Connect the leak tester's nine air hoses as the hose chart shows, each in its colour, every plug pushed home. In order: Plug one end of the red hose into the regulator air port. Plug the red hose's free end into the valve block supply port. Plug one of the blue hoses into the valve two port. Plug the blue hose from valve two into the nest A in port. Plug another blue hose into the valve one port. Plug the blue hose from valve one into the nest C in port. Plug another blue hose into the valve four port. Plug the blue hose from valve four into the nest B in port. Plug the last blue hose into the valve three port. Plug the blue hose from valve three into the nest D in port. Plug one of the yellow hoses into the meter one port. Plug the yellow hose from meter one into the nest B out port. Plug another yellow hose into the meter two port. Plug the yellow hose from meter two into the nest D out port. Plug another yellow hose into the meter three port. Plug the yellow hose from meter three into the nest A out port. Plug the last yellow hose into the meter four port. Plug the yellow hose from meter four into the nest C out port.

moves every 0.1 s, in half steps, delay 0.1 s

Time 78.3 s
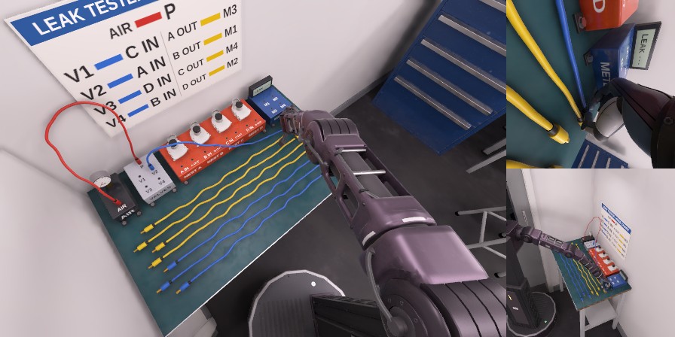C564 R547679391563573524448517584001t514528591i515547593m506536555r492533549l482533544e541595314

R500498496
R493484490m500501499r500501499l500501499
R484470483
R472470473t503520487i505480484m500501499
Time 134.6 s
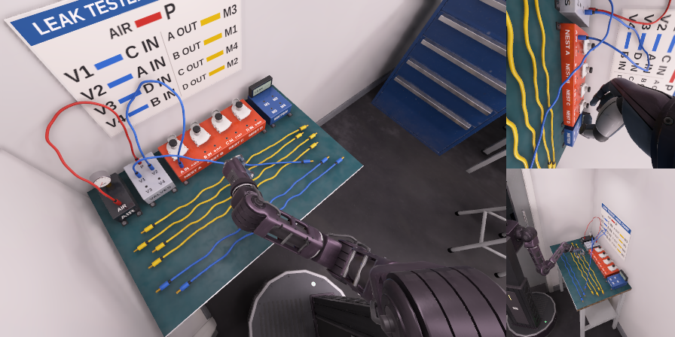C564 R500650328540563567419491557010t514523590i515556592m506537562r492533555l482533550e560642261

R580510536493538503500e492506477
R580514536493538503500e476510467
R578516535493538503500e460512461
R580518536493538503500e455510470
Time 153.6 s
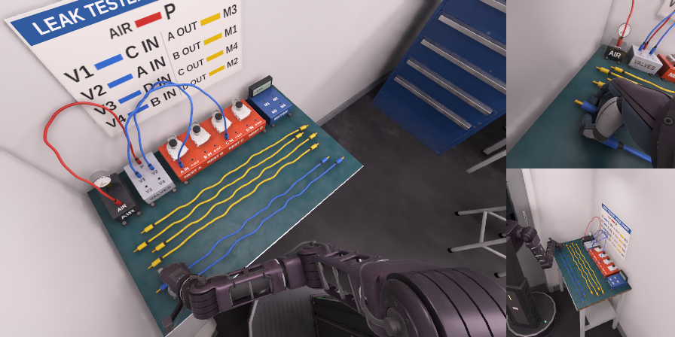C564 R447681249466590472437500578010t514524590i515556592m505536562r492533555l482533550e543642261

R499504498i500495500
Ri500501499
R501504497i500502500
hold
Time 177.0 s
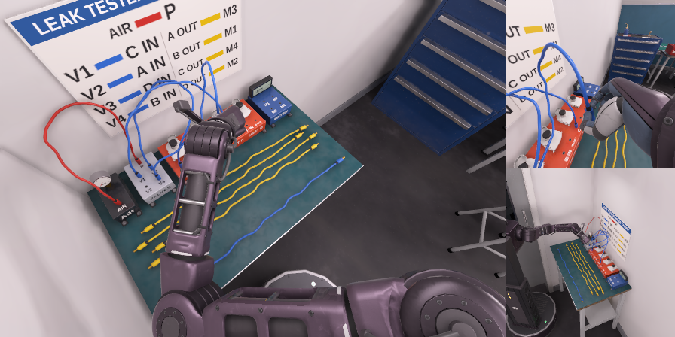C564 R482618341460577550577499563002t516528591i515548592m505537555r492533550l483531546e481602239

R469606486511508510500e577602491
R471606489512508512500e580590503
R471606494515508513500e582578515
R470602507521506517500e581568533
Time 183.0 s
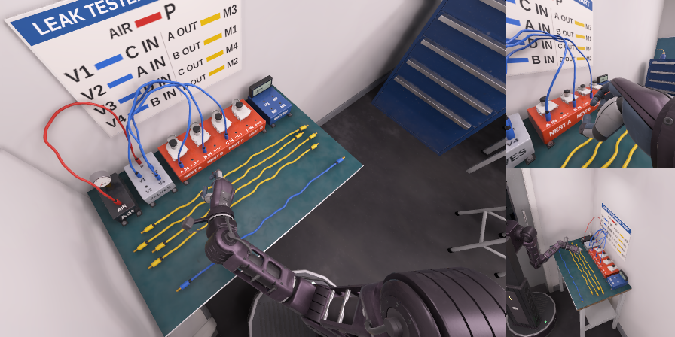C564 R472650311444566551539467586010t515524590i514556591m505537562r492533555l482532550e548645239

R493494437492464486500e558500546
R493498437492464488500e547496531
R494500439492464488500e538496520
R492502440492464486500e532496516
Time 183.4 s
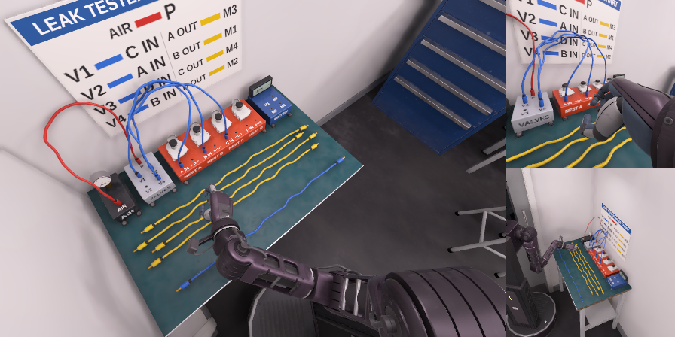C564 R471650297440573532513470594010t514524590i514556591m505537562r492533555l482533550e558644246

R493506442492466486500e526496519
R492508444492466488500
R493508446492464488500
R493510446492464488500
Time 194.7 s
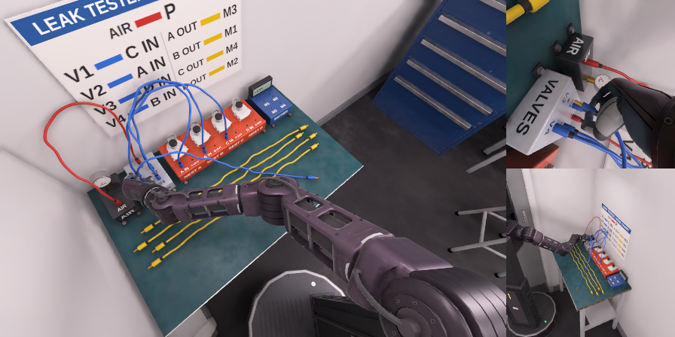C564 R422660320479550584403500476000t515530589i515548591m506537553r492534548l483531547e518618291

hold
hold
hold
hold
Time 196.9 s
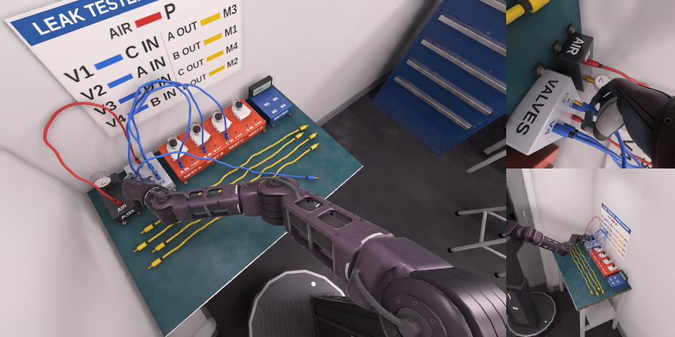C564 R422660320479550584403500476000t515530589i515548591m506537553r492534548l484531547e518618291

hold
hold
hold
hold
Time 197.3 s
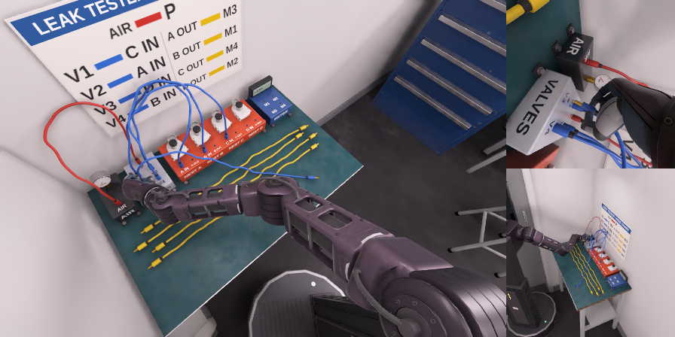C564 R422660320479550584403500476000t515530589i515548591m506537553r492534548l484531547e518618291

hold
R501504497515500500500
R502512495527500501500
R502518495519500502500
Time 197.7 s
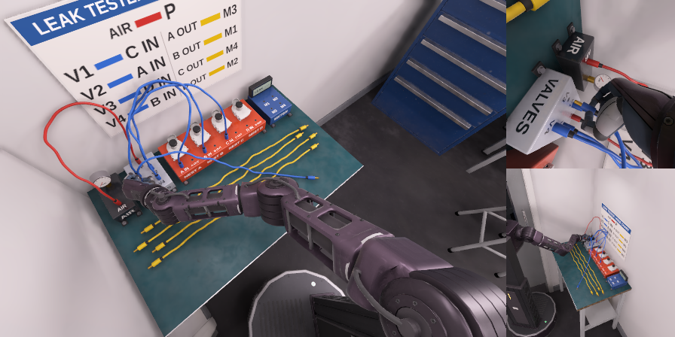C564 R422660320479546586403501476000t515530589i515548591m506537553r492534548l483531547e518619290

R503518497507500501500
R502512499
hold
hold
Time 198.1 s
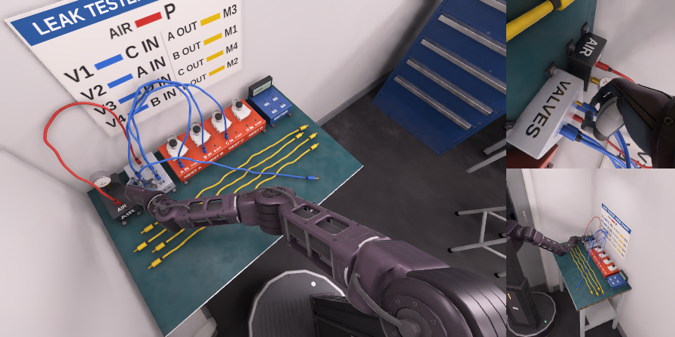C564 R422663320478539590403502476000t515530589i515548591m506537553r492534548l483531547e517621286

hold
R501504497496500500500
R503508497490500502500
R504510498483500506500
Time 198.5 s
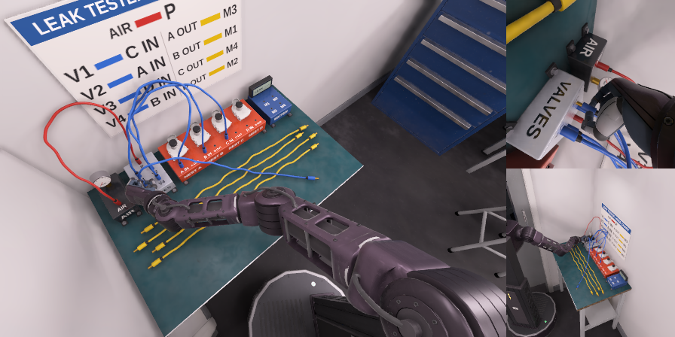C564 R422663320478540589403502476000t514530589i515548591m506537553r492534548l483531547e517621286

R504512500480498509500
R503512501485498511500
R504514498494500511500
R504518498503502512500
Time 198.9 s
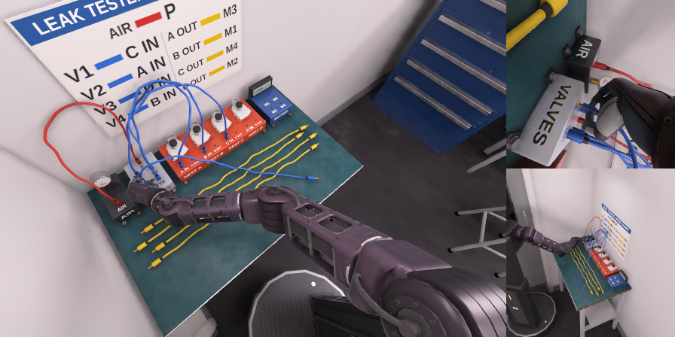C564 R422665320475548584403493475000t513530589i515549591m506537553r492534548l483531547e519622287

R504522498509502511500
R504524498
R504522498504500500500
hold
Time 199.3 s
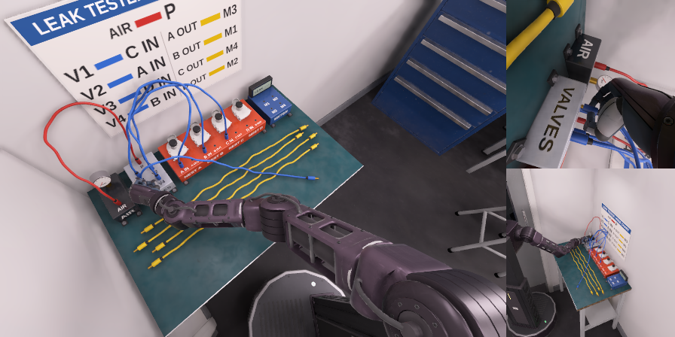C564 R422666320472543586404486476000t512530588i515549591m506537553r492534548l483531547e519625283

hold
hold
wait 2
R504508500t503510495i502489494l500499500
R504504498t500500501i500499500l500500501
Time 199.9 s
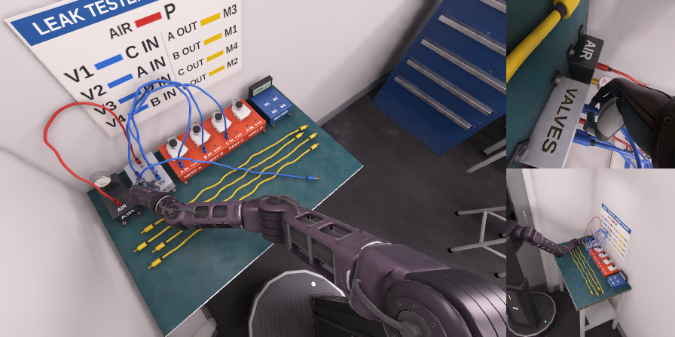C564 R422667320472542586404486475000t511530588i515549591m506537553r492534548l483531547e518625282

R507502486500500491500t500498500i499502500l500501500
R514496469501502482500t500495500i498503500l500501500
R523478444500508480500t500495501i499503499
R537460426500514485500t500496500m500500501r500500501e520502511
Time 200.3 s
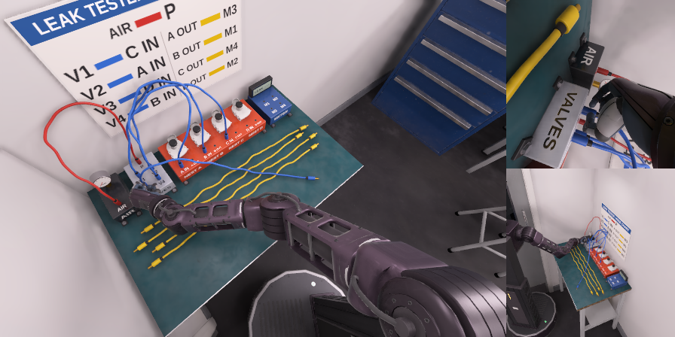C564 R424666316477544587403494477005t511527588i515552591m506537553r492534548l483532546e520625284

R554450431497522493500t502498501m500499505r500499502l500500501
R571448448494530501500t502499501i500501500m500499507r500499505
R582454473494534505500t502499501i500501500m500500507l500500501
R592460495495536504500m500501505l500500501e554530484
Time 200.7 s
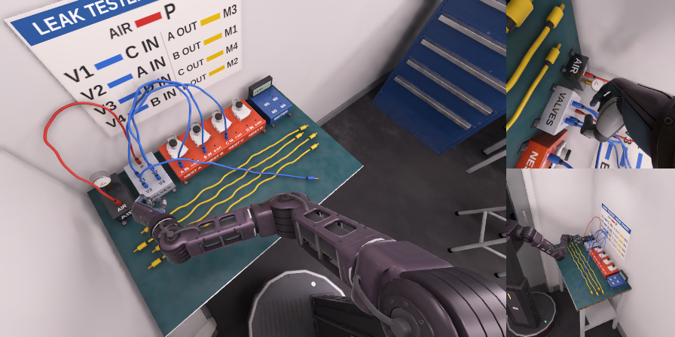C564 R437656303493548587400497494008t513524590i515554591m506536558r492533551l482532547e526627285

R598466512495536504500t501499500r500500502l500500501e563542465
R602472521495538504500m500500502l500500501e564546449
R600478527495538504500e559544438
R598484528495538504500r499500501l500501501e552540426
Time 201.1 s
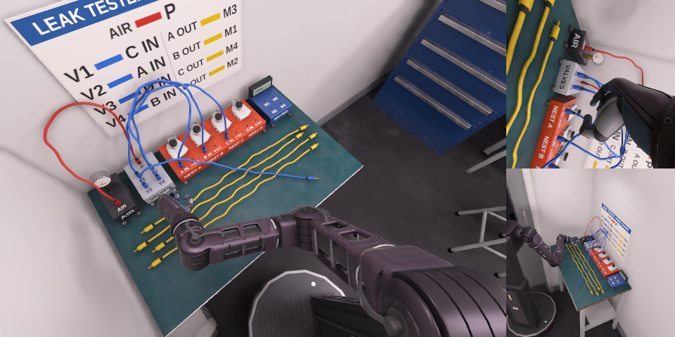C564 R460650307515553583403494522010t514524590i515555591m506536562r492533554l482532549e542636276

R597488528495540504500e542536419
R596492527495540504500e533530419
R593498526495540504500r500501501l500500501e525522425
R591500526496540506500e519516432
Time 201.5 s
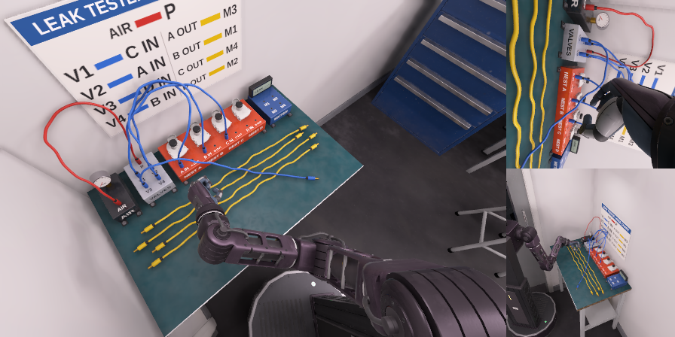C564 R478648312533557575411492545010t514524590i515555591m506536562r491533555l482533549e548642264

R589502525496538506500e510512431
R586504524495538504500e497510427
R586508524495538504500e491506438
R584510525495538504500e498502466
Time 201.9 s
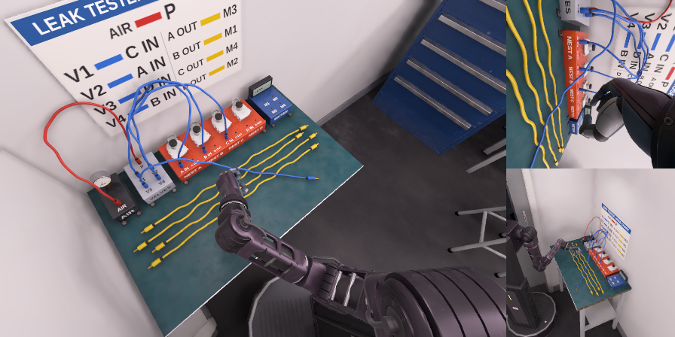C564 R497649317549562561427491567010t514524590i515555591m506536562r492534556l482532550e551644249

R584510525495538504500e502500486
R584510525494538505500e499500487
R583512523494538505500e491500484
R583514523494538505500e485500487
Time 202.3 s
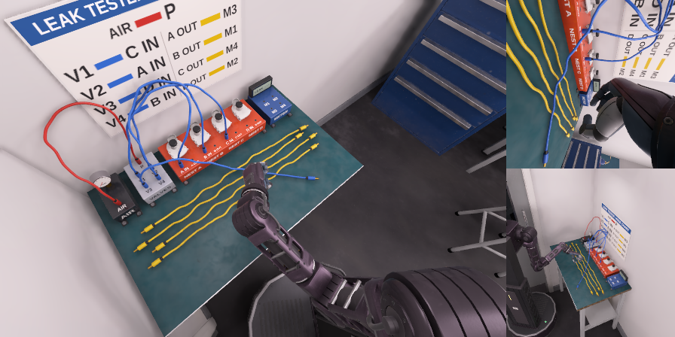C564 R518652322562567541451493587010t514524590i515555591m506536562r492534556l482532550e550645243

R583518523495538502500e486500493
R583520523495538502500e485498500
R582526526494536505500e488498508
R581532524494536505500e493500514
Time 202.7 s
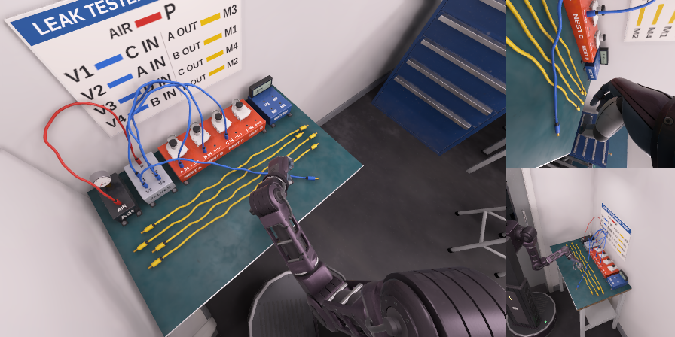C564 R534656326568570522473496596010t514524590i515555591m506536562r492534556l482532550e548645242

R579544523495536504500
R576554522495534504500
R561552518495526504500e497500517
R543540511497518503500e482498508
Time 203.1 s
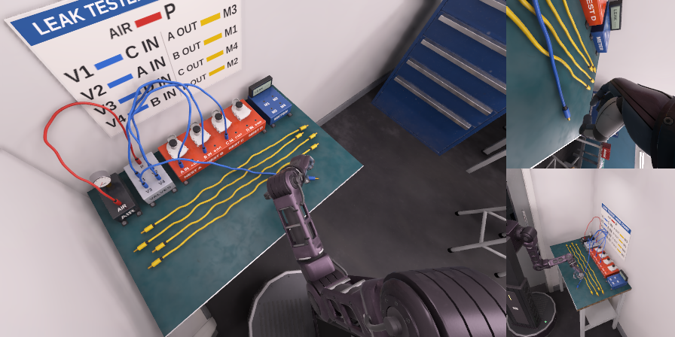C564 R550666331568573502498500600010t514524590i515555591m506536562r492534556l482532550e548645246

R521522503500510500500e478498499
R506508499e481498498
R499502498500500500500e490500498
R499498498
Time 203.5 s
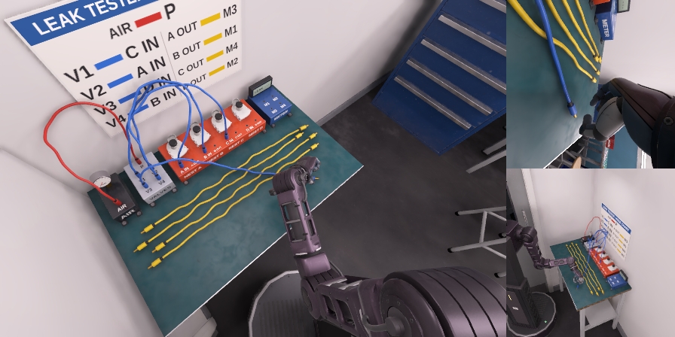C564 R555671332567574497504500600010t514524590i515555591m506536562r492534556l482532550e544644246

hold
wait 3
R497500499
hold
hold
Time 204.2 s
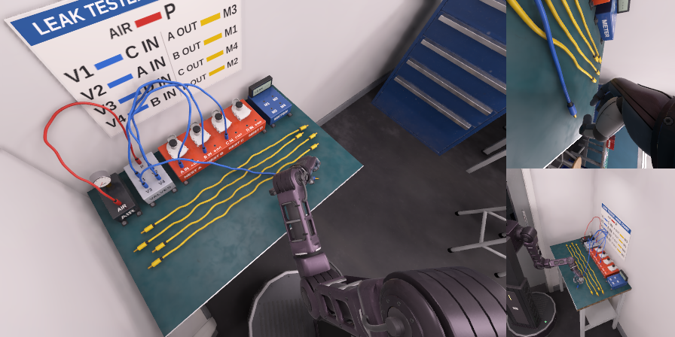C564 R554671332567574497504501600010t514524590i515555591m506536562r492534556l482532550e544644246

hold
R501518497
R504540498e515500500
R504548498e519502502
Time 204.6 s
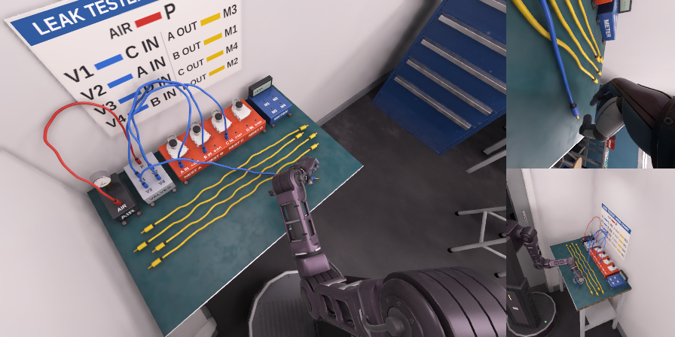C564 R555673332567574497504501600010t514524590i515555591m506536562r492534556l482532550e544644246

R502540499
R502524499
hold
hold
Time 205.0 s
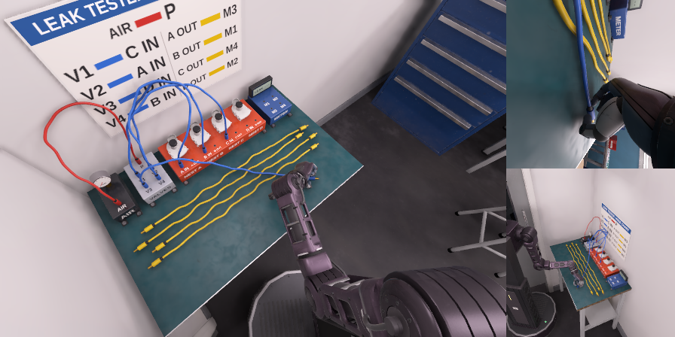C564 R555681332567574497504500600010t514524590i515555591m506536562r492534556l482532550e547645246

hold
R499502498t500504501i500496501
R499506498
Ri500496500
R500506496500502500500t501503500i501495500
hold
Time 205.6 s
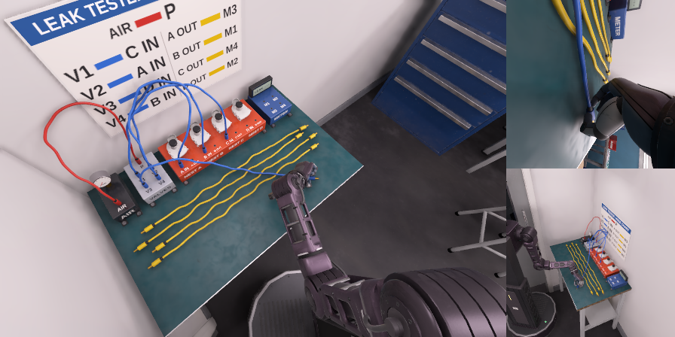C564 R555680333567574498504500600006t514527591i515553592m506536562r492534556l482532550e547645247

Rt501497500i501495500
Rt501497500i500499500
Rt501506496i501492496m500500499r500500499l501501499
Rt502516491i503485490m500500497r500500497l501500498
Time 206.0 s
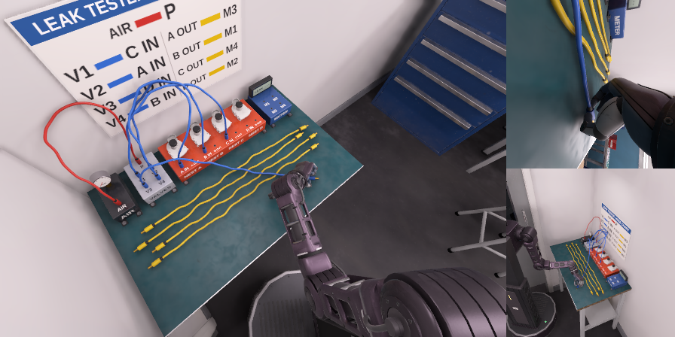C564 R555680333567574497505499600005t514526590i515551592m506536562r492534556l482532550e546645247

Rt504522487i505480486
Rt503520488m500500497l500500498
Rt503520488m500500497r500500498l501500498
Rr500500498
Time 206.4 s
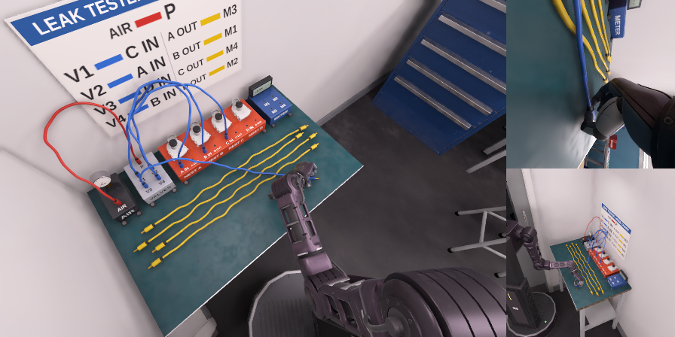C564 R555681333567574497505499600002t514528589i515550590m506536559r492534553l482533548e546645247

Rm500500497r500500498l501500498
Ri504480487r500500498l501498500
hold
hold
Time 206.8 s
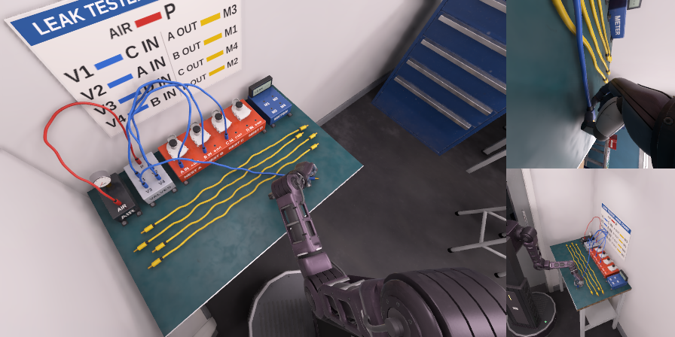C564 R555681333567574497505500600002t514529590i515550591m506536556r492534551l483532546e546645247

hold
hold
Rt503520487
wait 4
R498478496
R494446496500500504500
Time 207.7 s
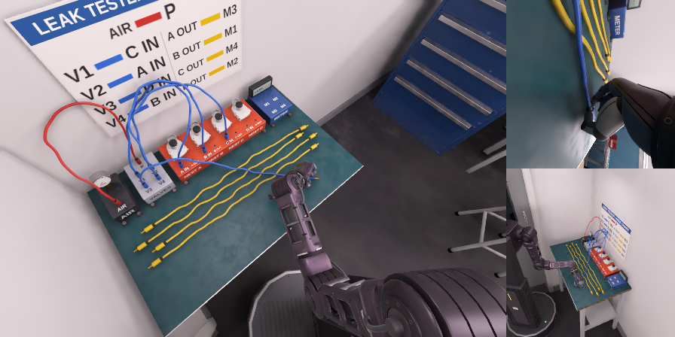C564 R555681333567574497505499600002t514529590i516550591m506536555r492534550l483531547e546645247

R479418503503504516500e452494502
R464410508506510528500e407486507
R456412509506512532500e382474516
R454418510507512534500e377462525
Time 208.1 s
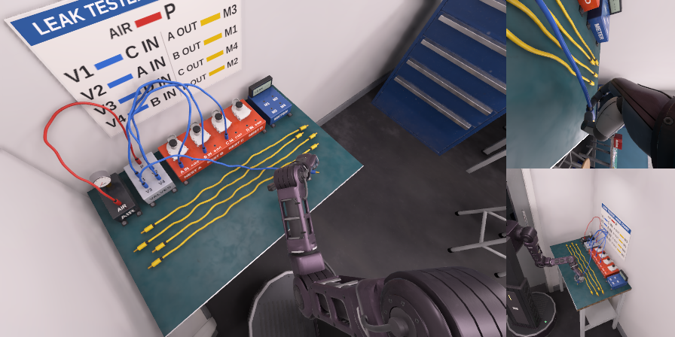C564 R551666333558582497508498600002t514529590i516549592m506536555r492534550l483531547e537643247

R453424508507512534500e382452530
R455426507507512534500e390442533
R456426509507512534500e396430537
R456430509507512534500e403420538
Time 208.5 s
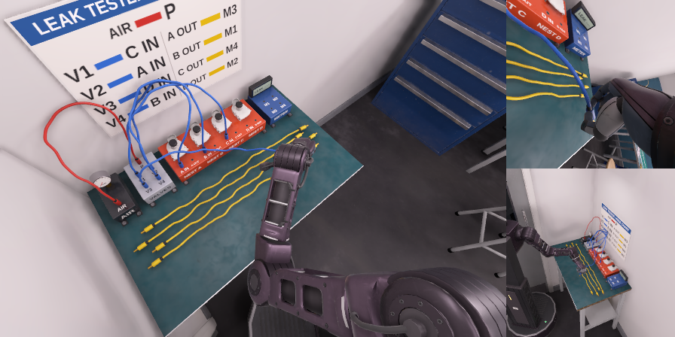C564 R540650336535594497517497598002t514529590i516549592m506536555r492534550l483531547e512634252

R451432509508512536500e408412535
R451432509508512536500e415402530
R450430510510512535500e419386526
R448430511510512535500e426372521
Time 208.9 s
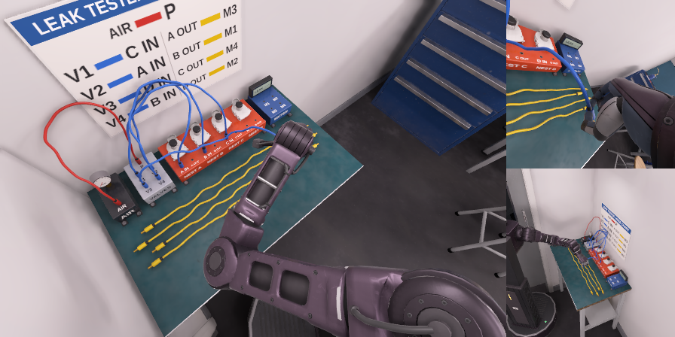C564 R528634338506600501528497596002t514529590i516549592m506536555r492534550l483531547e488609261

R443430511510512535500e435362512
R441432511511514534500e452376502
R440432512513514534500e469406490
R435432512513512534500e483436486
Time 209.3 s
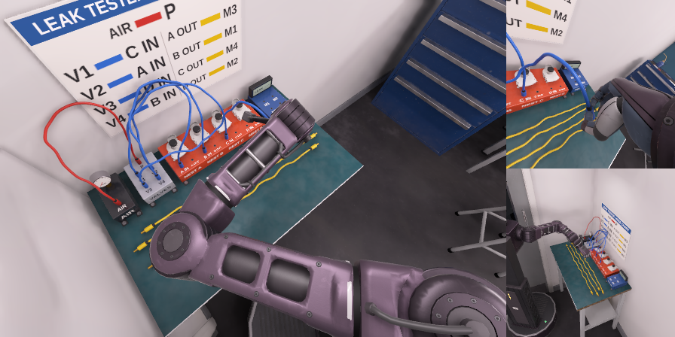C564 R517621341483598508536498593002t514529590i516549592m506536555r492534550l483531547e478588262

R432434514513512534500e487450482
R433440517515514533500e488454479
R443458524517514532500
R459486530517514532500
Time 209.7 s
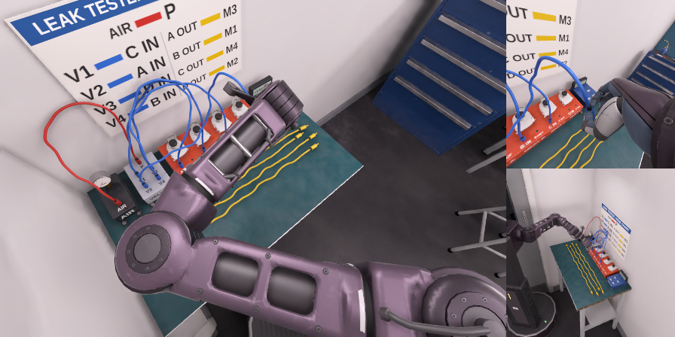C564 R500606346460589522547499589002t514529590i516549592m506536555r492534550l483531547e475574257

R485532540515512528500
R515570546512510521500
R535590548509506516500e531592543
R542596544508506512500e539596542
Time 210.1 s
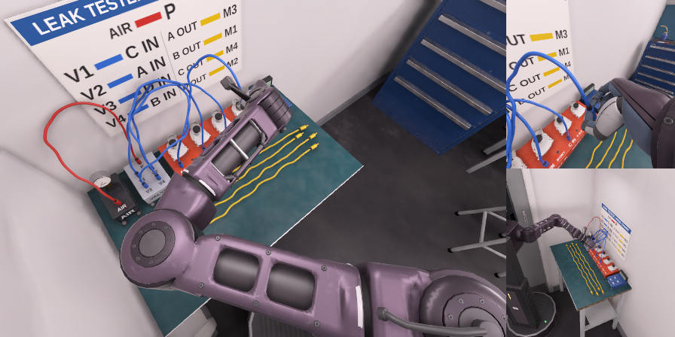C564 R497612354448579533553500585000t514530590i516549591m506536555r492534550l483531547e476580261

R545596541507506510500
R542596538507504510500
R536600541510504513500
R527600540511504515500
